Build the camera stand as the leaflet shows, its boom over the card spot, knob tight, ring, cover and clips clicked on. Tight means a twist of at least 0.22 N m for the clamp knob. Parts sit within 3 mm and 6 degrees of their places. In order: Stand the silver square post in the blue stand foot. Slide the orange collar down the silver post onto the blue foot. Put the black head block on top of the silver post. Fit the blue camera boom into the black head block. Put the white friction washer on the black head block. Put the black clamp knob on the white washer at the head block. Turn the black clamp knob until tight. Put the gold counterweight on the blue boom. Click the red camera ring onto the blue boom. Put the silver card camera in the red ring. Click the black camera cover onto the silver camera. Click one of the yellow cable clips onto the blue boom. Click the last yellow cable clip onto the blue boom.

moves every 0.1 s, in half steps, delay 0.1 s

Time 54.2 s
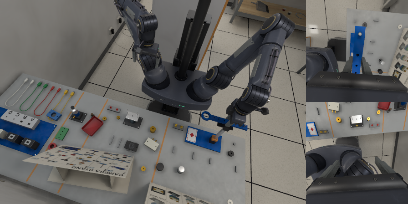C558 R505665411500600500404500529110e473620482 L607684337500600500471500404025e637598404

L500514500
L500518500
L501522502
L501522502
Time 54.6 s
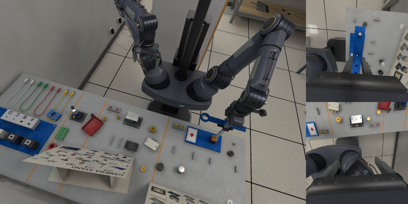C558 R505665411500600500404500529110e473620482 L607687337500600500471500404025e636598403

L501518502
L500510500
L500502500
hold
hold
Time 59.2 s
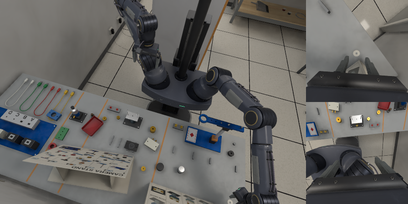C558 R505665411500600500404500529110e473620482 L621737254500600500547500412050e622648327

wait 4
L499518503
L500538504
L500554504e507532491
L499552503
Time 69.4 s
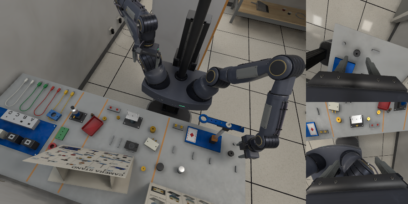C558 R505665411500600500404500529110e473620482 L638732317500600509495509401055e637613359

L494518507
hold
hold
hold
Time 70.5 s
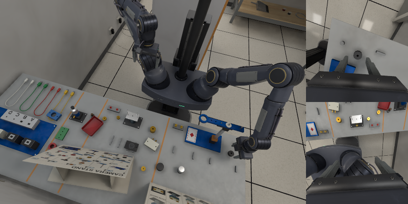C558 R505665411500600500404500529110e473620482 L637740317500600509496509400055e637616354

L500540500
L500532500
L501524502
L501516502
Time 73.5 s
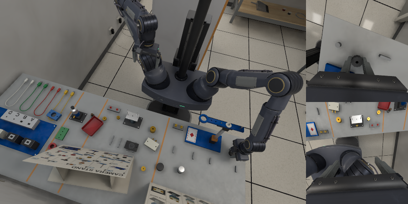C558 R505665411500600500404500529110e473620481 L637746317500600509497509400032e637619351

L507402475500504500500
L503394471497508499500
L496394476497510499500
L486390482497510499500
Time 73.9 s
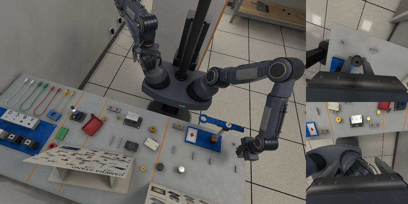C558 R505665411500600500404500530110e473620481 L638727313501600507494507400032e636611362

L475392493498510501500
L467394503498510501500
L458400514497510499500
L449402524496510500500
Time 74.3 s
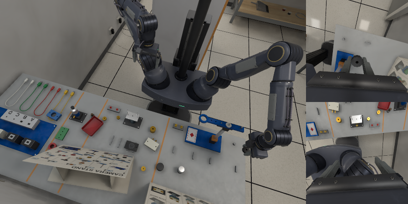C558 R505665411500600500404500529110e473620481 L632702311501600505486505401032e634602377

L445412539497510499500
L442420549498510501500
L441428560498510501500
L444438567498510501500
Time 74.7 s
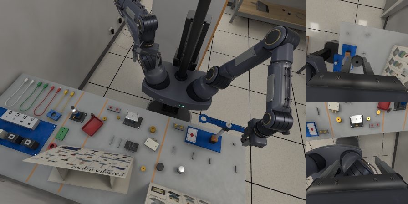C558 R505665411500600500404500529110e473620481 L622686318502600502479503402032e634599388

L452450571498510501500
L463464566498508501500
L475476552498506501500
L485486537
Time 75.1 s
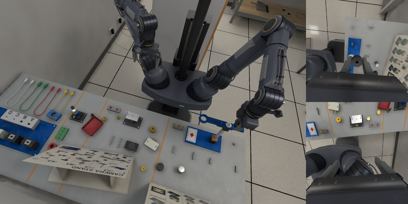C558 R505665411500600500404500529110e473620481 L612674333502600500472500404032e638599406

L493494520
hold
hold
hold
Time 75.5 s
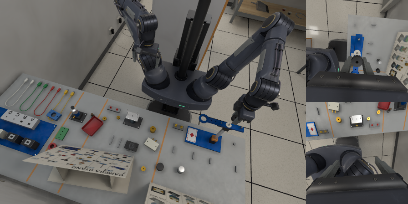C558 R505665411500600500404500529110e473620481 L610673337502600500471500404032e638599408

hold
hold
L502500499
hold
hold
L500500500
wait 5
L498518501
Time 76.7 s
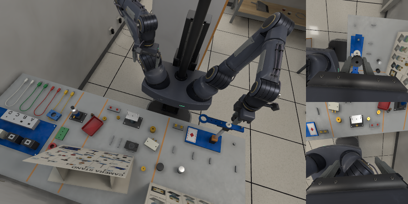C558 R505665411500600500404500529110e473620481 L611673336502600500471500404032e638599407

L498536501
L498542501
L498538501
L499530503
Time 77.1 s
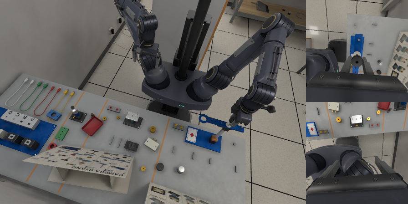C558 R505665411500600500404500529110e473620481 L610679336502600500471501404032e638599406

L499520503
L500514500
L500512500
L500508500
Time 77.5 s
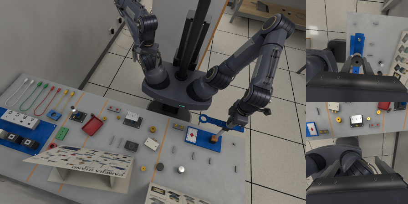C558 R505665411500600500404500529110e473620481 L610684336502600500471500404032e637599404

hold
hold
hold
L499502503
L501504502501506502500
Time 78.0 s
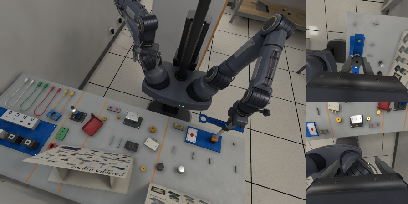C558 R505665411500600500404500529110e473620481 L610685336502600500471500404032e637599404

L500506500501542502500
L498504501502582499500
L498504501502606499500
L498504501502610499500
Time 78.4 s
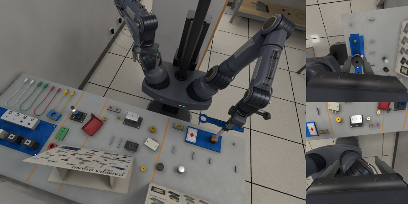C558 R505665411500600500404500529110e473620481 L610685336502600499446500416032e637599404

L500504500502608499500
L500504500502608499500
L500504500503608501500
L498504501502610499500
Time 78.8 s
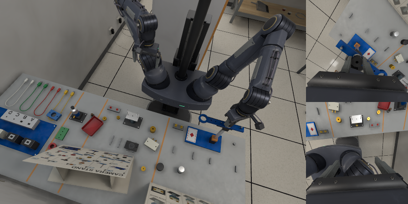C558 R505665411500600500404500529110e473620482 L610685336502600500401502488032e638599404

L498504501502610499500
L498504501502608499500
L500504500501608502500
L500504500501610502500
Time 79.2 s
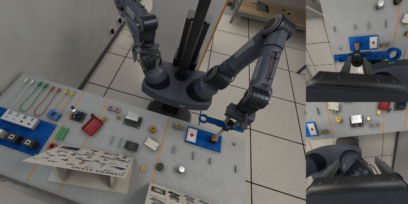C558 R505665411500600500404500529110e473620482 L610685336502600500421502561032e638599404

L498504501500608500500
L498504501502610499500
L498504501502608499500
L498504501502610499500
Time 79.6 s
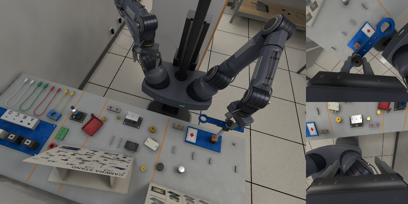C558 R505665411500600500404500529110e473620481 L610685336502600500486500599032e638599403

L498504501501610502500
L498504501501610502500
L498504501501608502500
L498504501501610502500
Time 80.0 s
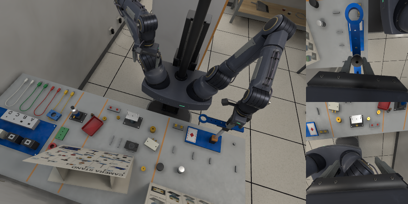C558 R505665411500600500404500529110e473620481 L610686336502600500560499580032e639599403

L498502501501610502500
L498502501503608501500
L498502501503608501500
L498502501501604502500
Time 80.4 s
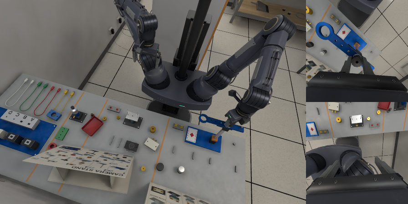C558 R505665411500600500404500529110e473620481 L610686336502600500597498525032e639599403

L498502501501572502500
L498502501501536502500
L496502502501516502500
L498502501498512501500e513506499
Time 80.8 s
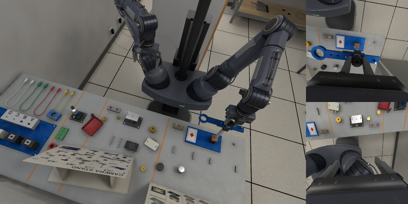C558 R505665411500600500404500529110e473620481 L610686336502600500596498473032e639599403

L498500501498510501500e524510496
L498500501501510502500e531514491
L498502501501512502500e532516488
L498502501501512502500e530516489
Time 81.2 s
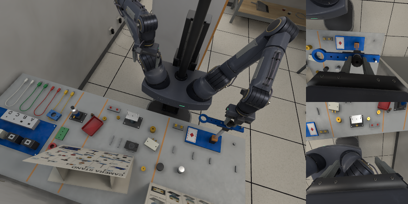C558 R505665411500600500404500529110e473620482 L610686336502600499594498467032e643601402

L498502501501510502500e528514490
L498502501501510502500e528516488
L498502501501512502500e528516488
L498502501501512502500e528516488
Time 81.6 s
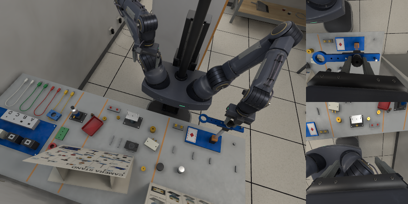C558 R505665411500600500404500529110e473620482 L610686336502600499591498460032e649604400

L498502501501510502500e526516489
L496502502501510502500e526518489
L499502503501512502500e526518489
L499502503501512502500e528518488
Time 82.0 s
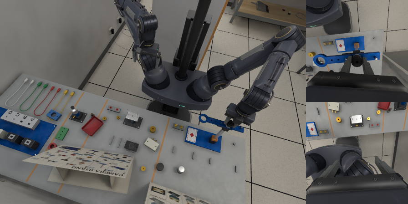C558 R505665411500600500404500530110e473620482 L610686336502600500588498453032e654607398

L498502501501510502500e527520486
L496502502501510502500e527522486
L498502501501512502500e525522487
L498502501501512502500e526522485
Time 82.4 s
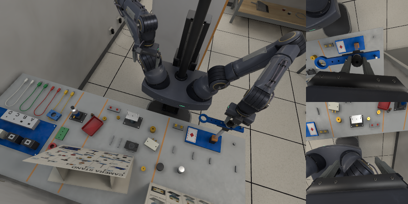C558 R505665411500600500404500530110e473620482 L610686336502600500584498446032e658611395

L498502501501508502500
hold
hold
L497502503501502502514
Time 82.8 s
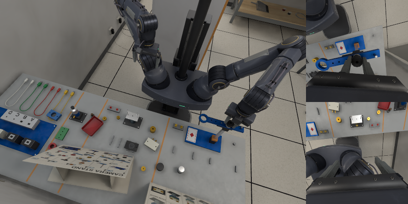C558 R505665411500600500404500529110e473620481 L610686336502600500581498442032e661614393

L497502503501502502512
hold
hold
hold
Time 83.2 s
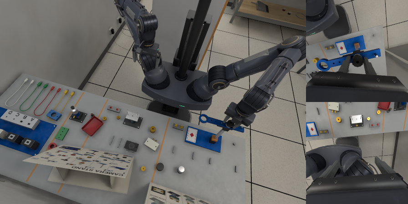C558 R505665411500600500404500530110e473620481 L610686336502600500581499441045e662614393

L500500500
hold
hold
L500498500497456499500e506506498
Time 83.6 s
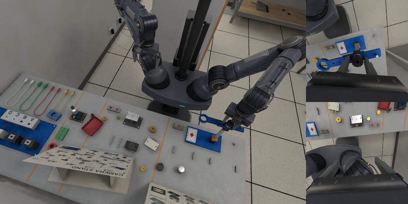C558 R505665411500600500404500530110e473620482 L610686336501600500581499441044e662614393

L500498500497412499500
L501500502498390501500
L501500502498392501500
L499500503498390501500
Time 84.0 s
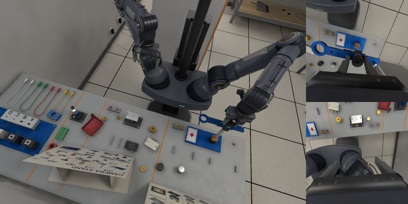C558 R505665411500600500404500529110e473620481 L610686336501600500600499497044e659611395

L500500500498392501500
L500500500498390501500
L500498500498392501500
L500498500500392500500
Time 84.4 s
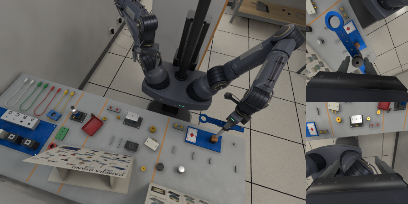C558 R505665411500600500404500529110e473620481 L610686336501600499572500569044e651606399

L500500500500392500500
L500500500498390501500
L501500502498388501500e496496502
L501500502498388501500
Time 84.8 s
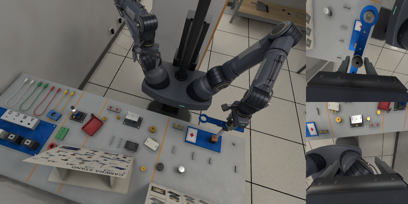C558 R505665411500600500404500529110e473620481 L610686336501600499502501600044e647603400

L500500500498390501500
L500500500500390500500
L500498500500390500500
L499498503498390501500
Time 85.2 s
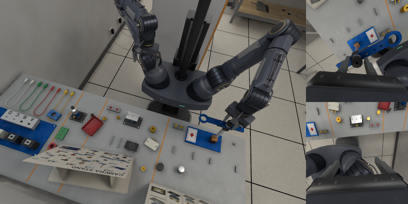C558 R505665411500600500404500529110e473619482 L610686336501600500431501572044e646602401

L501500502498388501500
L500500500498390501500
L500498500498392501500e497500499
L500498500498392501500
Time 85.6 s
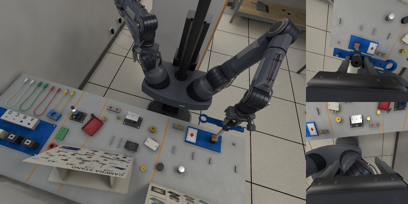C558 R505665411500600500404500529110e473619482 L610686336501600500400501500044e644601402

L501500502498392501500
L500500500500392500500
L500500500500390500500
L500500500498392501500
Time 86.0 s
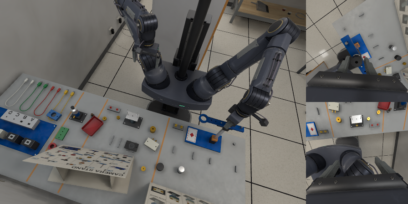C558 R505665411500600500404500530110e473619482 L610686336502600500436501423044e643601402

L499500503498390501500
L501498502498392501500
L500498500498390501500
L500500500498390501500e503504501
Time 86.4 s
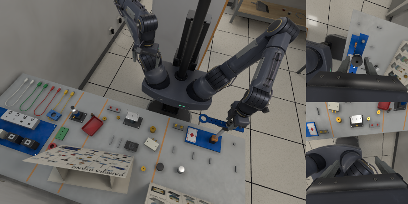C558 R505665411500600500404500529110e473619482 L610686336501600500509500400044e642600402

L501500502498396501500
L501500502500434500500
L500498500500474500500
hold
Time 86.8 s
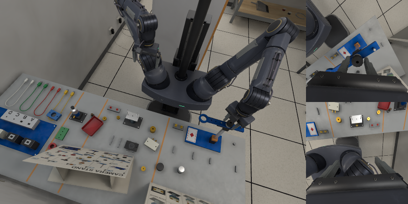C558 R505665411500600500404500530110e473620481 L610686337501600500555499417044e643601402

L500500500499500498476
hold
L501500502500500500500
hold
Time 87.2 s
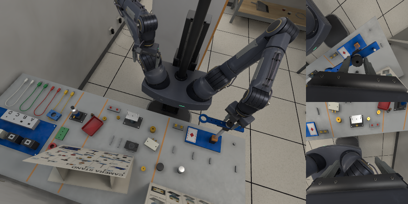C558 R505665411500600500404500529110e473620481 L610686336502600500556499417033e642601402

hold
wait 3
L500500500500546500500
L500500500502592499500
L500498500502610499500
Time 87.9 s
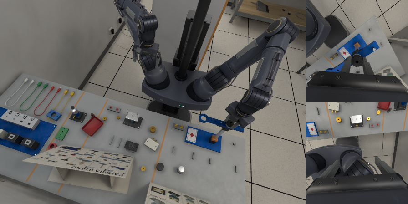C558 R505665411500600500404500529110e473620481 L610686336502600500545499411032e642601402

L500498500503610501500
L500498500503614501500
L498498501500614500500
L498498501500614500500
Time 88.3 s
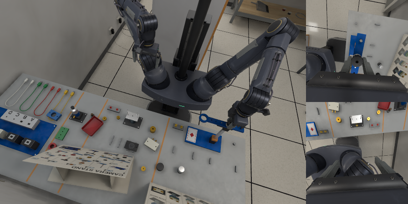C558 R505665411500600500404500529110e473620481 L610686336501600500467501406032e643601402

L500498500502612499500e509504496
L500498500502614499500
L500498500503614501500
L498498501501616502500
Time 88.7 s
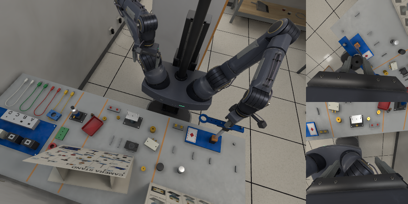C558 R505665411500600500404500529110e473620481 L610686336502600500409502459032e644602401

L498498501501616502500
L498498501500616500500
L497498499502616499500
L497498499503614501500e511504495
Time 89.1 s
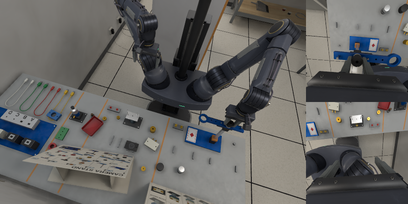C558 R505665411500600500404500529110e473620481 L610686336502600500413502549032e645602401

L496498502503612501500
L496498502501614502500
L497498503503614501500
L497498503503612501500
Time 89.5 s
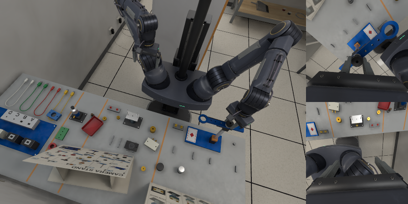C558 R505665411500600500404500529110e473620481 L610686336502600500476501597032e647603400

L497498503502614499500
L499498503502614499500e517510495
L498498501502612499500
L496498502501614502500
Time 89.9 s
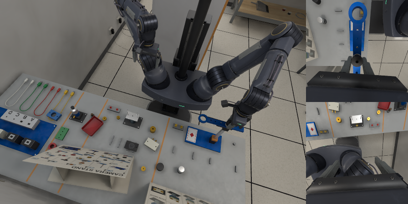C558 R505665411500600500404500530110e473620481 L610686336502600500555499584032e649605399

L496498502501614502500e527516491
L499498503500614500500
L498498501502614499500
L498498501503614501500e536526482
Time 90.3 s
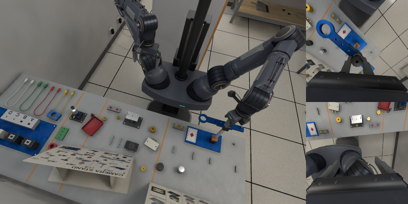C558 R505665411500600500404500529110e473620482 L610686336502600500596498528032e653607398

L498498501501604502500e550540474
L498498501501568502500
hold
hold
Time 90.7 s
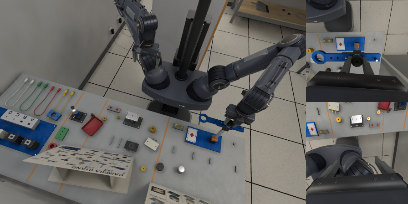C558 R505665411500600500404500529110e473620482 L610686336502600500591498458032e660613393

hold
L498498501498500501514
L498498501500500500512
hold
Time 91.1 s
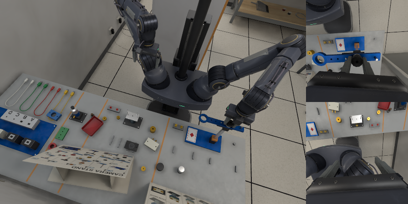C558 R505665411500600500404500529110e473620482 L610686336502600500591498458032e660613393

hold
hold
hold
hold
hold
